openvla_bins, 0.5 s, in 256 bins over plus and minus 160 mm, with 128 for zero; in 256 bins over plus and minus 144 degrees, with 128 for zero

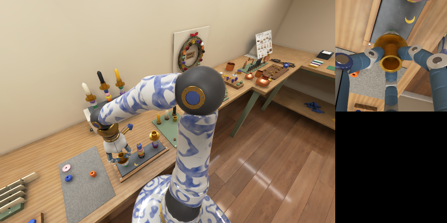R -212 203 596, -1 73 69, 47 61 -64, 22, tips 0 -19 146, 17 9 146, -16 9 146. Base. Camera 682, 0 -72 -69

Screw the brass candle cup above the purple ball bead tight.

128 129 128 128 167 165 37 128 134 123 122 124 119 135 124 119 128 128 128
